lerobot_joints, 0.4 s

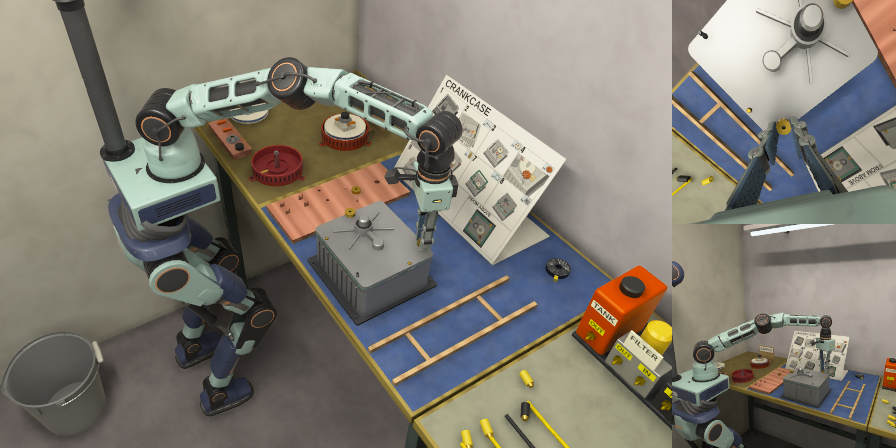R joints 41 64 -54 40 46 89 133, 396 -566 135, 0 0 -100, 43 90 0, 22. Torso joints 334. Base. Camera -249 -1235 1061, 38 61 -70, 85 -53 0
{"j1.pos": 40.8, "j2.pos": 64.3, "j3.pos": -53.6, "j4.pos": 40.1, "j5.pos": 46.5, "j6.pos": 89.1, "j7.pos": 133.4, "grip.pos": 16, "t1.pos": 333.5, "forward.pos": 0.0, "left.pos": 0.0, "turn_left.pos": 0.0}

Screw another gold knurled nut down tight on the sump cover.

{"j1.pos": 41.7, "j2.pos": 64.0, "j3.pos": -51.8, "j4.pos": 38.9, "j5.pos": 45.0, "j6.pos": 89.5, "j7.pos": 101.1, "grip.pos": 23, "t1.pos": 332.4, "forward.pos": -0.1, "left.pos": -0.2, "turn_left.pos": 0.0}
